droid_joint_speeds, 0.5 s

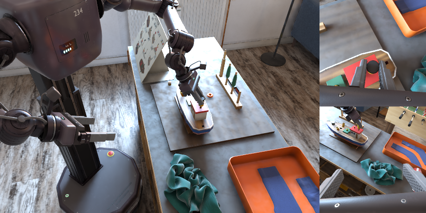R joints -14 64 27 133 -64 19 -136, 407 -178 402, 34 79 -52, 94 -21 28, 110. L joints 32 64 -49 119 -62 -55 -44, 486 287 203, 55 18 -82, 31 -95 0, 21. Torso joints 845. Base. Camera 827 -464 945, -43 58 -69, 81 59 -1

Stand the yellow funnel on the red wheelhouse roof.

[0.00, 0.00, 0.00, 0.00, 0.00, 0.00, 0.00, 0.00, -0.05, 0.01, -0.07, -0.04, 0.21, -0.02, -0.15, 1.00, 0.000, 0.000, 0.000, 0.000]
